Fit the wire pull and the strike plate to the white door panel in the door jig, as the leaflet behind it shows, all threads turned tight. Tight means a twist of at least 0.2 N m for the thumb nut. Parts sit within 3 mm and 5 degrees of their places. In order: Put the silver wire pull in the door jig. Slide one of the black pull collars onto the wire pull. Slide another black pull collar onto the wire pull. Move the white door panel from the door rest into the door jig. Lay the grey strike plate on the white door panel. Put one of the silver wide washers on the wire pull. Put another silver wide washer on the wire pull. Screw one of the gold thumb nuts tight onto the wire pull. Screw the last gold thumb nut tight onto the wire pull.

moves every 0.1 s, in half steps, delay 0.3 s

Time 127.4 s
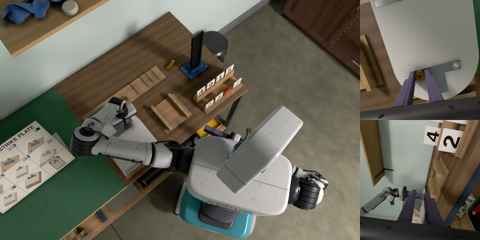C570 R526817360411499546500600501022e646802287 L427827367499600500408499461025e416711312

hold
hold
L502500502502502500510
L502500502502502500509
hold
hold
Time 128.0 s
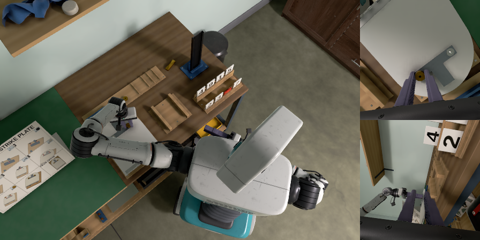C570 R526817360411499546500600501022e646802287 L427827367500600500401500483024e416711311

hold
L498500498
L498500498500476500500
L500500500500434500500
L500500500498406500500
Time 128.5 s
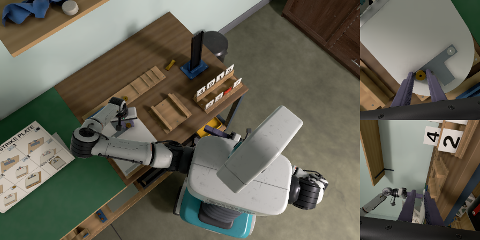C570 R526817360411499546500600501022e646802287 L427827367500600500401500484033e416711311

L500500500498398500500
L500500500500398500500
L500500500502398500500e502496500
L500500500500398500500
L500500500500398500500
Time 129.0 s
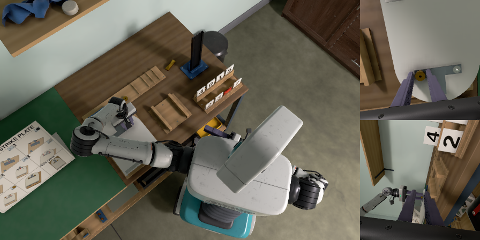C570 R526817360411499546500600501022e646802287 L427827367500600500429500429033e416710312

L500500500500398500500
L500500500500398500500
L498498500500398500500
L500500500500398500500
L500500500500398500500
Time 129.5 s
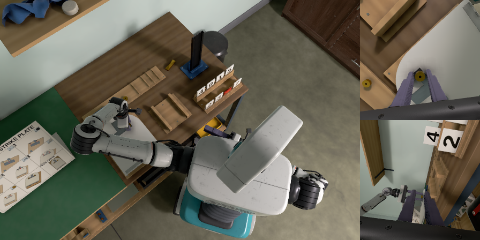C570 R526817360411499546500600501022e646802287 L427827367500600500529500404033e417708314

L500500500500398500500e504494504
L500500500500398500500
L500500500502398500500
L500500500500398500500
L500498500500398500500
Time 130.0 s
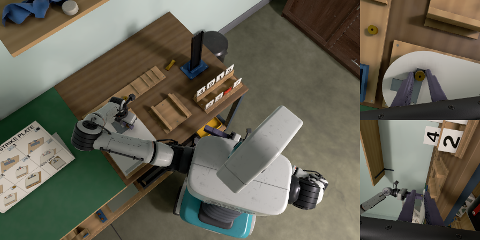C570 R526817360411499546500600501022e646802287 L427827367500600500592500462033e419706316

L500500500500398500500
L502500500500398500500
L500500500500398500500e508490510
L500500500500398500500
L500500500500398500500
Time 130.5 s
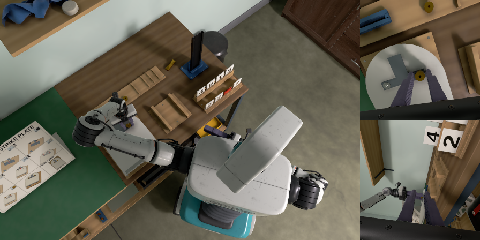C570 R526817360411499546500600501022e646802287 L427827367500600500583500555033e421703319

L500500500500398500500
L500500498500398500500
L500498500500398500500
L500498500500398500500
L498500500500398500500e517486525
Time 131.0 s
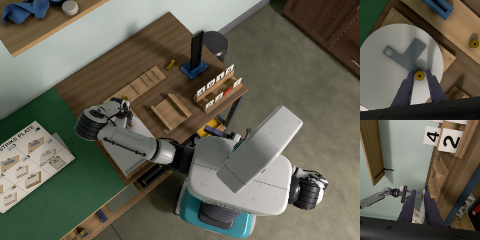C570 R526817360411499546500600501022e646802287 L427827367500600500500500600033e424699323

L500500500500422500500
L500500500500464500500
hold
hold
L500500500500500500467
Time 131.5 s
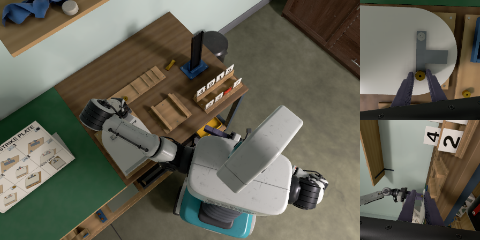C570 R526817360411499546500600501022e646802287 L427827367499600500419499559033e429694330

hold
hold
hold
hold
hold
L500500500500508500500
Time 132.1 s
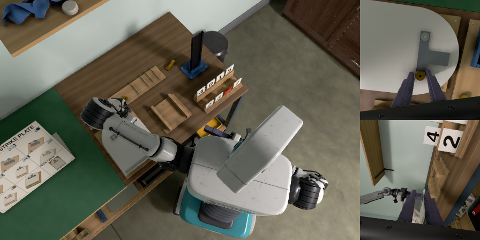C570 R526817360411499546500600501022e646802287 L427827367499600500419499558025e430694330

L500500500500540500500
L500500500500574500500
L500500500500590500500
L500500500500586500500
L500500500500552500500
